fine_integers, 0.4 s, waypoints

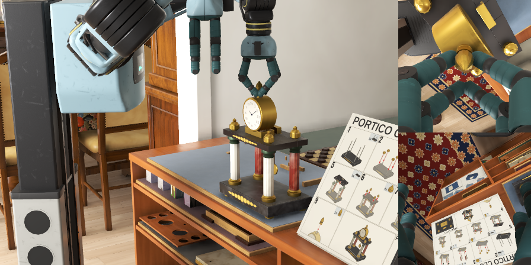R 269 -232 424, 0 0 -100, 0 100 0, 112, tips 19 -66 131, 19 66 131, -19 66 131, -19 -66 131. L 391 91 303, 0 0 -100, 99 -13 0, 10, tips 19 13 129, 19 -14 131, -19 -5 128, -19 5 128. Base. Camera 276 -1463 603, -2 97 -25, 100 1 -2
26853,-23170,42417,-5,-31397,5,11170,1858,-6587,13115,1857,6573,13120,-1857,6573,13120,-1857,-6572,13121,39143,9091,30342,23565,20707,6,1019,1872,1270,12934,1857,-1370,13064,-1857,-502,12783,-1857,505,12782,0,0,0

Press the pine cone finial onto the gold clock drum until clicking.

26853,-23194,42381,-5,-31396,-3,11170,1858,-6583,13116,1857,6567,13123,-1857,6567,13123,-1857,-6567,13123,39101,9078,30102,23563,20714,3,3319,1874,2898,13071,1857,-2917,13084,-1857,-2398,13035,-1857,2402,13034,2,7,0
